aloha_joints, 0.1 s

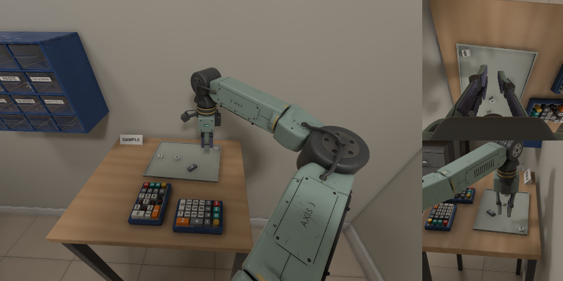R joints 52 103 -83 92 -76 96 -43, 756 -42 72, -1 1 -100, -99 10 1, 21. Torso joints 569. Base. Camera 242 -8 510, 78 -8 -62, -10 -100 0
[0.911, 1.791, -1.447, 1.611, -1.334, 1.684, -0.742, 0.17, 0.569, 0.000, 0.000, 0.000]

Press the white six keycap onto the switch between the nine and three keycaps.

[0.853, 1.772, -1.489, 1.419, -1.386, 1.680, -0.896, 0.17, 0.569, 0.000, 0.000, 0.000]
